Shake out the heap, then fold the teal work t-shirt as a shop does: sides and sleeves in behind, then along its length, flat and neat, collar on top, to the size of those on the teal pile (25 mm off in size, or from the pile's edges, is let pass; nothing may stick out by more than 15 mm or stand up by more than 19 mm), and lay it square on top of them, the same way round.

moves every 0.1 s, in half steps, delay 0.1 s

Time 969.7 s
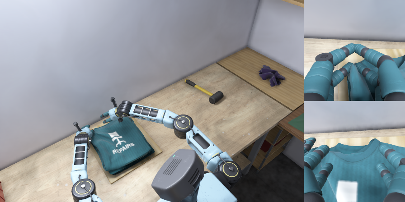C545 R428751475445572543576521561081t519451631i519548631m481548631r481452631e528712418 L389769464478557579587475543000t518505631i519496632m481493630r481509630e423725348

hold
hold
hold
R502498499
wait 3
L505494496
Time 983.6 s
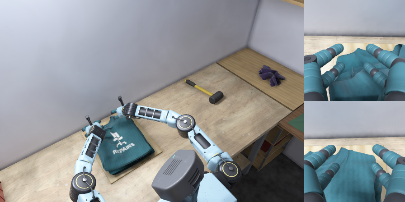C545 R438758490453566559581507558057t519463631i519536631m481538631r481465631e532715421 L401760462462562568585493553034t518526631i519475630m481475630r481525630e424712348

R507512515510504498500t500505500i500495500m500490500r500505500 L508504498500498504500t500500501i500499501m500499501r500501501
R506512513510504498500t500505500i500495500m500495500r500505500 L508504498t500496499i500505499m500505499r500495499
R508510512510504498500t500505500i500495500m500495500r500505500 L508504498t500499500i500499500m500499500r500501500
R506508508t500505500i500495500m500496500r500505500 L506504499
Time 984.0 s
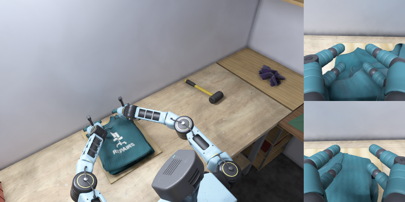C545 R439760493455563563583502556044t519471631i519531631m481529631r481470631e530716420 L402761463461562568584495554030t518524631i519478631m481478631r481522631e425713349

R506504504t500503499i500496499m500496499r500505499
R504500500502502499500t500508498i500488497m500488497r500512497
R504500498t500501500i500499500m500499500r500501500
Rt500503500i500494499m500495499r500505499
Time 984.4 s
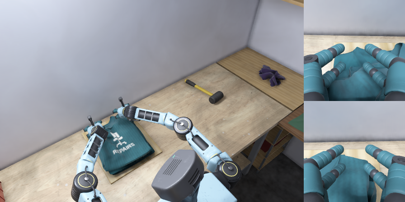C545 R439761495456562565583501556030t519477630i519523630m481522630r481478630e529717420 L403762463461562568584495554032t518524631i519476631m481476631r481524631e425713350

Rt500497501i500503501m500504501r500496501
Rm500503501
hold
Ri500501501 L503500497
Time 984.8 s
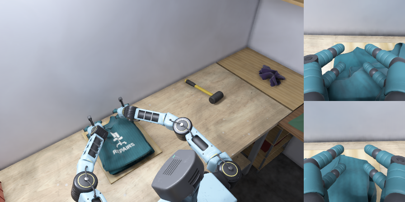C545 R439761495456562565583500555033t519475631i519524631m481524631r481476631e529717420 L403762463461562568584495554032t518524631i519476631m481476631r481524631e425713350

R503502497
R503506497t500502500i500497500m500497500r500503500 L502504495t500497500i500503500m500503500r500497500
R504512498t500507498i500490497m500490497r500510497 L500510496t500494498i500508498m500508498r500492498
R502518499t500503499i500495499m500496499r500504499 L500514496t500498500i500502500m500502500r500498500
R502520499t500509498i500485496m500486496r500514496 L501516497t500501501i500498501m500498501r500502501
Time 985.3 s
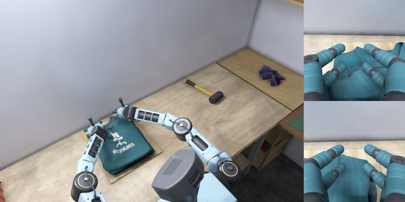C545 R439762495457562565583500555029t519477631i519522631m481522631r481478630e528718419 L403762463461562568584495554027t518522631i519479630m481479630r481521630e425713349

R499520498t500500501i500499501m500499501r500500501 L501514497t500502501i500497501m500497501r500503501
R501520497503498501500t500507498i500489497m500489497r500511497 L501514497
R501522497t500498501i500503502m500503502r500497502 L501514497
R502520499t500504499i500494498m500494499r500506499 L503514497
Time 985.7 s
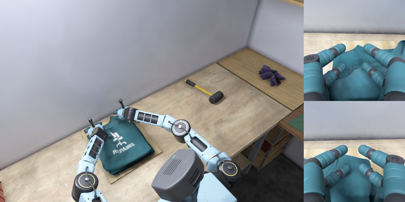C545 R438766495456562565583500555016t519482630i519514629m481514629r481485629e527720418 L402765463461562568584495554028t518522631i519478631m481478631r481522631e425715350

R502520499t500500502i500504503m500504503r500497503 L503514497501500502500t500497499i500504499m500504499r500496499
R501520497t500503500i500495499m500495499r500505499 L500516496t500494499i500509498m500509498r500491498
R501518497t500501502i500504502m500503502r500497502 L500514496t500498500i500502500m500502500r500498500
R503514497t500503500i500495499m500495499r500505499 L500510496t500501501i500498501m500498501r500502501
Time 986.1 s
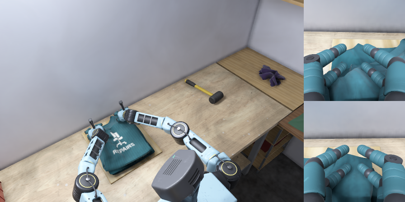C545 R438770496456561565583500556012t519484630i519512630m481513630r481487630e526723417 L402768463460561568584495554022t518520630i519481630m481481630r481519630e426716350

Rt500500501i500504502m500503502r500497502 L501506497t500503501r500505501
R505504496i500503501m500503501r500497501 Lm500496501r500504501
Rm500505501 Lr500503501
Rr500496501
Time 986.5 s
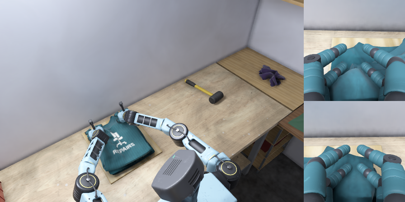C545 R438771496456561566583500556011t519486631i519513631m481512630r481488630e525724417 L402769463460561568584495554024t518521631i519480631m481479631r481520631e426717350

Rm500505501r500496501
Rr500496501
Rm500505502r500496501 Lr500501500
Rr500496501 Lt500499500i500501500m500501500r500499500
Rm500505502 Lm500502500
Lt500498499i500503499m500503499r500496499
Rr500497501 Lt500493498i500510497m500510497r500489497
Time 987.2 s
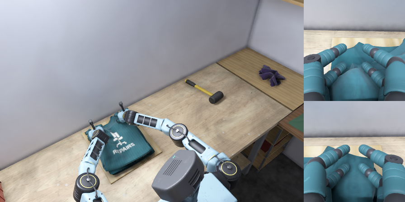C545 R438771496456561566583500556013t519485631i519515631m481514631r481485631e524725416 L402769463460561568584495554024t518520631i519480631m481479631r481521631e426717350

Lt500498499i500503499m500503499r500496499
Lt500494498i500508497m500509497r500491497
Rm500505501r500498501 Lt500501501i500499501m500499501r500500501
Lt500495499i500508498m500508498r500491497
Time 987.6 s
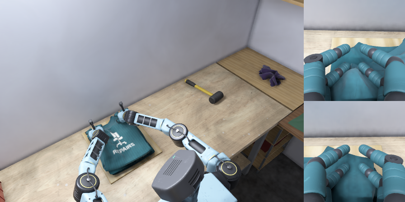C545 R438771496456561565583500556013t519485631i519515631m481515631r481484631e524725416 L402769463460561568584495554012t518515629i519487629m481486629r481514629e426717350

Lt500501501i500499501m500500501r500500501
Rr500499501 Lt500494498i500509497m500510497r500490497
Lt500502501i500497501m500498501r500502501
Lt500496499i500506498m500507498r500493498
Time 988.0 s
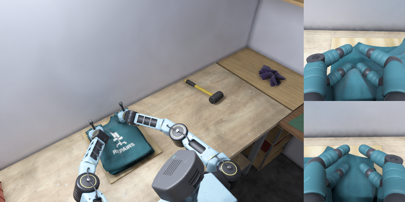C545 R438771496456561565583500556013t519485631i519515631m481516631r481484632e524725416 L402769463460561568584495554005t518512629i519491628m481490629r481509629e426717350

Rr500499500 Lt500502501i500497502m500498501r500502501
Rm500503501 Lt500496499i500506499m500507498r500493498
Lt500502501i500497502m500498501r500502501
Rr500499500 Lt500495498i500508497m500508497r500491497
Lt500502501i500498501m500499501r500501501
Lt500495498i500508496m500509496r500491496
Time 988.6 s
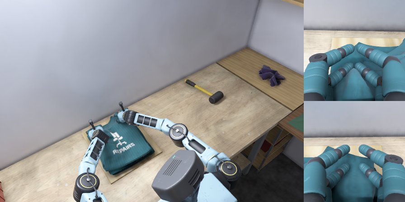C545 R438771496456561565583500556013t519485631i519515631m481516631r481485631e524725416 L402769463460561568584495554000t518510629i519494628m481491629r481508629e426717350

Lt500502501i500497501m500500501r500500501
Lt500495498i500507497m500509496r500490496
Lt500491496i500513494m500517492r500483491
Rm500502501 Lt500502501i500496502m500500501r500499500
Lt500498499i500503499m500509496r500491496
Rr500500501 Lt500500502i500498503m500497501r500503501
Rr500501500 Li500499503
Rr500501500 Lt500499502i500499503m500497501
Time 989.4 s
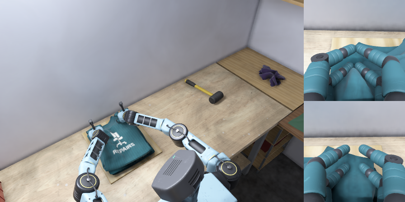C545 R438771496456561565583500556013t519485631i519515631m481515631r481484631e524725416 L402769463460561568584495554000t518509629i519495628m481491630r481508630e426717350

Lt500497501i500502501
Rm500502501 Lt500495500i500504500
Lt500494500i500505500
Lt500494499i500506499
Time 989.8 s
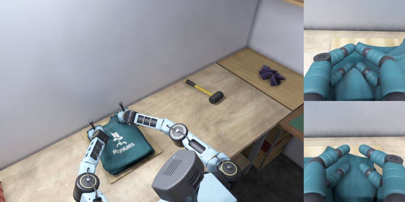C545 R438771496456561565583500556013t519485631i519515631m481515631r481485631e524725416 L402769463460561568584495554000t518508632i519494632m481489631r481510630e426717350

Lt500493499i500506499
Lt500491496i500513494m500510497r500491497
Lt500483491i500525485m500522490r500479490
Rr500500499 Lt500476484i500536473m500532480r500469480
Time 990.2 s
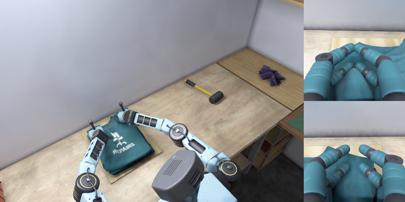C545 R438771496456561565583500556013t519485631i519515631m481515631r481485631e524725416 L402769463460561568584495554000t518505632i519494633m481491630r481508630e426717350

Lt500475483i500538471m500532478r500468478
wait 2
L501498497502502499500
L500498500t500476485
R505500497 L497496503504502498500
L496496506506502499500
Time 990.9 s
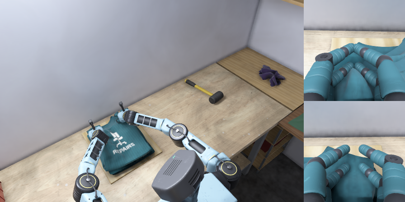C545 R438771496456561566583500556013t519485631i519515631m481515631r481485631e524725416 L402769463461561569585495553000t518504631i519495633m481492630r481507630e426717350

R508502498r500501501 L495496509506502499500
R509502500 L495496509509502500500
L493494510
R509502500 L495494509509502500500
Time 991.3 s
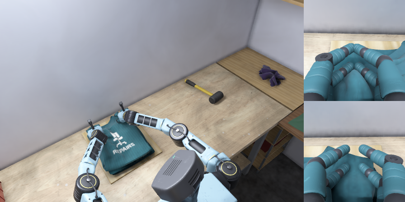C545 R438771496456561566583500556013t519485631i519515631m481515631r481484631e525724417 L401769465462559571585492552000t518504631i519495633m481492630r481507630e426718351

R509502500 L495494509508502498500
R510502502 L495494509508502498500r500469479
R509502500499502498500 L497496508506502499500
R509504500r500502499 L498496505
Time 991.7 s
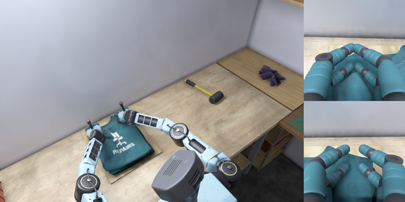C545 R438771496456561565583500556013t519485631i519515631m481514631r481484632e525724417 L400768466463556574586490551000t518504631i519495633m481492630r481507630e426719351

hold
Rm500504500
hold
L504500498
